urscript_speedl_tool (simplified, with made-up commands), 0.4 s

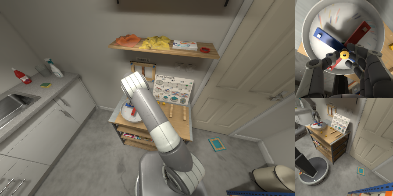R -123 789 633, 3 100 0, 93 -2 36, 26, tips 0 -24 175, 30 17 176, 0 26 178, -30 16 176. Base. Camera 1759, 0 74 67, 100 0 0

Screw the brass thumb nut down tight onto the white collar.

speedl(in_tool([0.007, 0.001, 0.002, 0.03, -0.04, 2.07]), a=5)
rq_move(237)
set_thumb([0.000, 0.000, 0.000])
set_index([0.000, 0.000, 0.000])
set_middle([0.000, 0.000, 0.000])
set_ring([0.000, 0.000, 0.000])
set_base([0.000, 0.000, 0.000])
